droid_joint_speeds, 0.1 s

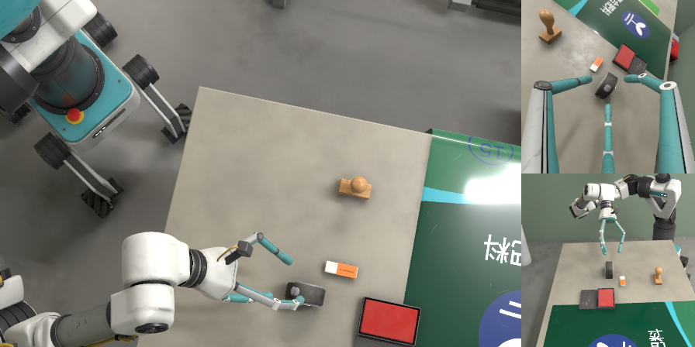R joints 98 32 -45 104 -118 85 -71, 757 19 104, 58 43 -69, 62 -79 2, 71, tips 0 -42 199, 36 21 199, -36 21 199. Torso joints 67. Camera 729 -25 1292, -12 13 -98, 69 72 1

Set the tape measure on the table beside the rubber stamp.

[0.02, 0.02, 0.00, -0.03, -0.01, 0.08, 0.13, 0.59, 0.000, 0.000, 0.000, 0.000, 0.000, 0.000, 0.000, 0.000, 0.000, 0.000]
